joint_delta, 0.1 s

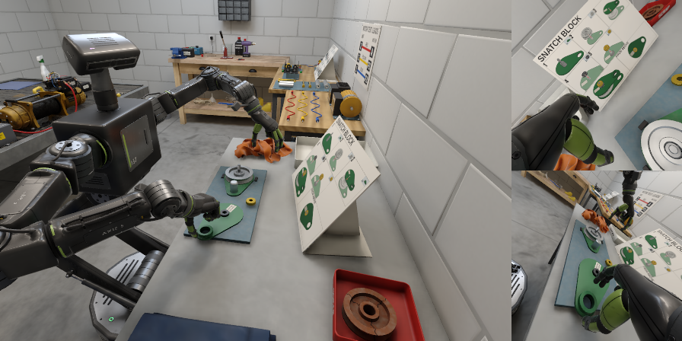R joints 79 78 -78 124 109 -50 -30, 380 -198 52, 7 14 -99, 35 92 16, 64, tips 15 8 124, 23 86 126, 6 86 125, -10 40 66, -21 39 60. L joints 117 53 -107 110 82 -63 46, 509 196 128, -1 0 -100, -97 25 1, 80, tips 15 1 124, 23 -94 125, 6 -94 126, -10 -40 66, -21 -39 59. Torso joints 272. Base. Camera 609 -768 575, -12 86 -50, 99 15 2

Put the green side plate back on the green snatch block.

R478500490501485523489501t500499500i500501500m500500500r500500500l500500500 L500500500500500500500499t500500500m500500500r500500500l500500500 B500500500
